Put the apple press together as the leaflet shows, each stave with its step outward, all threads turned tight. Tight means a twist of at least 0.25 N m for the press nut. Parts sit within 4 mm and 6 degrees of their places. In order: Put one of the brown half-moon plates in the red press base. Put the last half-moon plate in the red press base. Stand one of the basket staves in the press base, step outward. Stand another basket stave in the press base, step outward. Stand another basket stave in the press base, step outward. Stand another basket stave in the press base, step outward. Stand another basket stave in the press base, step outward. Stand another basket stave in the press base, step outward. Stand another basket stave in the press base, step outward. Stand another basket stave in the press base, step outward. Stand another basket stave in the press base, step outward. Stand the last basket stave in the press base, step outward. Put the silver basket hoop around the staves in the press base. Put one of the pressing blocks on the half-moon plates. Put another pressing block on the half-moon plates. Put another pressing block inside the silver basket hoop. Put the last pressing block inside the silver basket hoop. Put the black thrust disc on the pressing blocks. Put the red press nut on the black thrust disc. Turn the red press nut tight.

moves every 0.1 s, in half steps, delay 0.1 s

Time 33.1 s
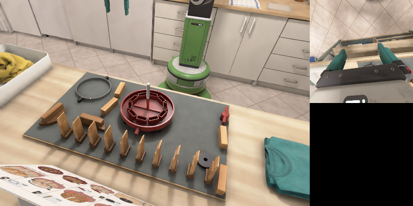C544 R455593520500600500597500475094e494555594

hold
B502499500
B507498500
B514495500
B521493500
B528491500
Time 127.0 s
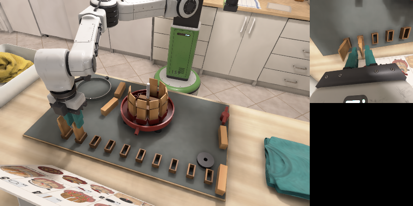C544 R439628356500600500595500470024e456565440

hold
R501498502500500500476
hold
hold
R500500500
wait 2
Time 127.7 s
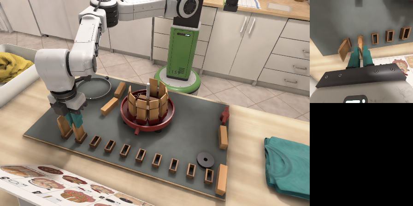C544 R439628356500600500595500470008e456565441

hold
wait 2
R500486500
R500468500
R501438502
R504410505500502500500e501448502
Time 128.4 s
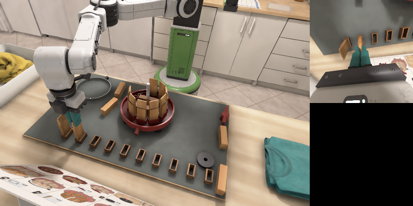C544 R439625356500600500595500470007e456564441

R518396519500504500500e494438518
R538400536500508500500e486436543
R558418556500510500500e477446563
R572434570498514501500e475452579
R578448578496516501500e477454585
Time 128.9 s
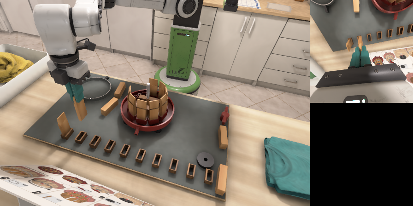C544 R446602363500600499594500465007e453549449

R582452580496516501500e484452581
R582452580496516501500
R582454580494516502500
R582454580494516502500
R582456580494516502500e498478559
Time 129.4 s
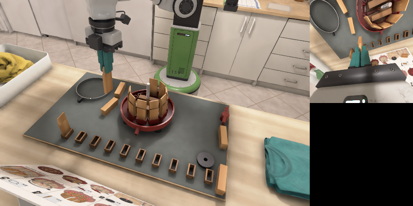C544 R467589383496600495588501452007e449537470

R576484575496514501500e493500548
R568524568497512500500e493512535
R549568545500510500500
R522600520
R505608503
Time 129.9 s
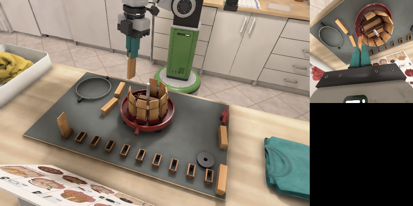C544 R485590401493599491582501442007e448537481

R503594500
R501568502e492538496
R500544500499500498500e496522501
R500522500
R500512500
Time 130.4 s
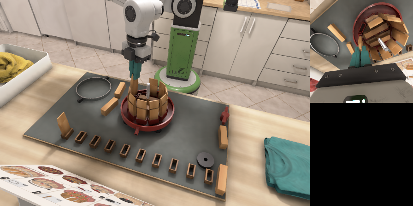C544 R486611401494599492581500442007e445549480

hold
R500502500
hold
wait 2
R498502501
R498506501
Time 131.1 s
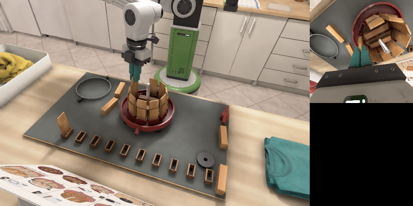C544 R486613401494599492581500442007e444550480

R500508503
R503506503
R503504503
R503506500503500500500
R500508497506500498500
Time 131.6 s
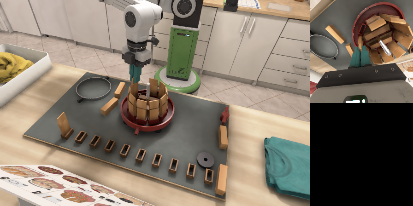C544 R486615402494599491581500442007e444551480

R499508496509500495500
R496508495508500494500
R496508495506500495500
R497508497506500495500
R497508497507500496500
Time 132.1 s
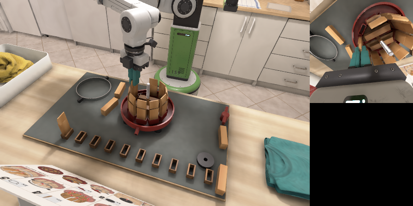C544 R485617400497600497581501442007e444552477

R497510497
R499510498
R500510500
R500510500
R500508500
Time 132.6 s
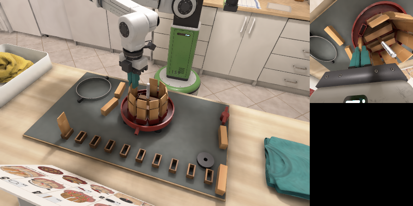C544 R485620400499600500581501442007e444554475

hold
hold
R500502500500500500517
hold
hold
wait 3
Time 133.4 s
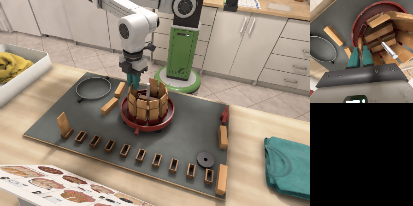C544 R484621400499600500581501442019e444555475

R500492500
R500476500
R497454500
R491426495499498498500e508452506
R476412484500496497500e510450502
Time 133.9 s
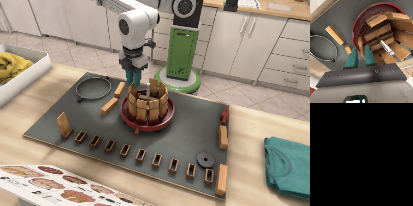C544 R484616400499600500581501442024e445552476

R445428463502492499500
R417456444500488500500
R402482436500486500500
R399498433500484500500
R397504430500484500500e507516450
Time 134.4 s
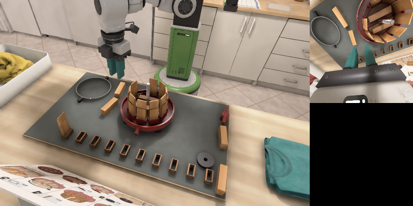C544 R469601389500600500586500449024e446547472

R394504430500484500500e512512443
R395504431500484503500e516514435
R395508431500484503500e522518430
R399514433498484501500e527522417
R406528438498486501500e533528415
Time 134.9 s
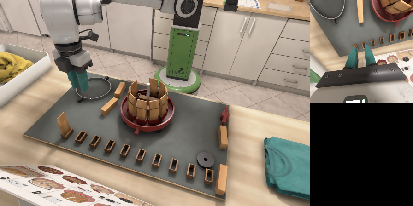C544 R442602371501600501592500462024e450551456

R430562454500490503500e529536432
R454592470500494503500
R477598485
R492584494
R499560498
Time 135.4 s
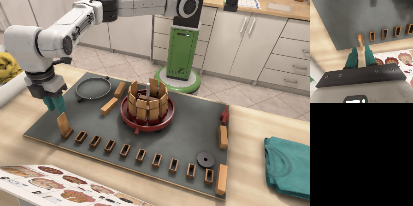C544 R426618361501600501595499469024e456562441

R500536500
R500518500
R500510500
hold
hold
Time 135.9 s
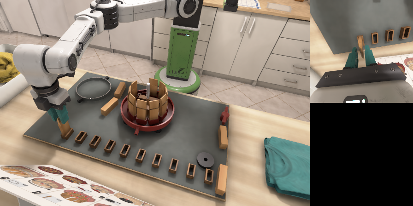C544 R425628360500600500595500469024e456567441

R501498502500498500476
hold
hold
hold
hold
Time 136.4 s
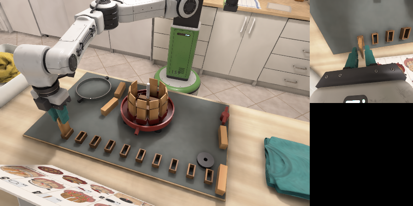C544 R425628361500600500595500470024e456567441

R500500500
hold
hold
hold
R502488499
R502468499e501478502
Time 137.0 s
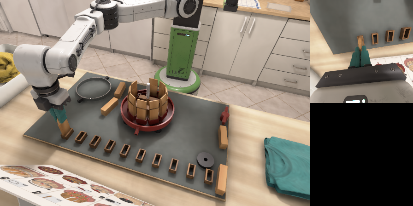C544 R425628361500600500595500470007e456567441

R505438503498502501500e495460507
R509410508500504500500e496448511
R531402521500512500500e486446530
R559408539500524500500e475446557
R579428557500532500500e471452577
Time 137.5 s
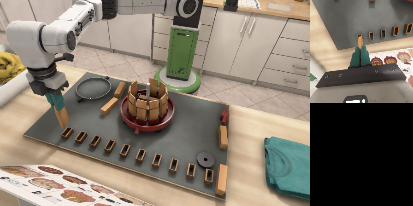C544 R430609363499600500593500464007e453555448

R592442563499536498500e475454579
R599450565499538498500
R601452567497538500500
R599454565498538501500
R599454565497540503500e501448557
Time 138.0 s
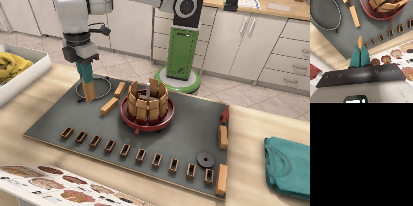C544 R452595378498600498579500439007e448546465

R599454565497540503500e508440550
R599452568497538503500
R599454565497538503500e509464532
R599454565497540503500e509470524
R591484562498538501500e507480515
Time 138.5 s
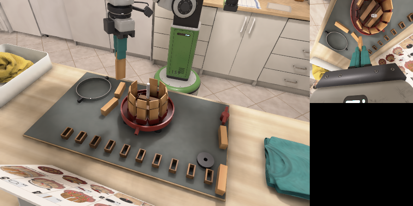C544 R480582397493600496550500413007e450531478

R580526555500532500500e494514500
R555572537502522499500e483546489
R527606517e479564484
R508614504e481564487
R503604500e484560490
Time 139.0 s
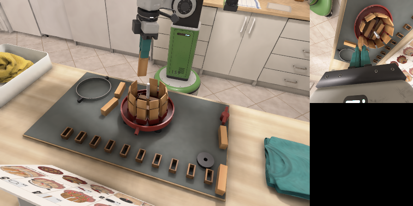C544 R494597407491600498532501405007e447541476

R500578500e489546493
R500552500
R500530500
R500514500
R500506500
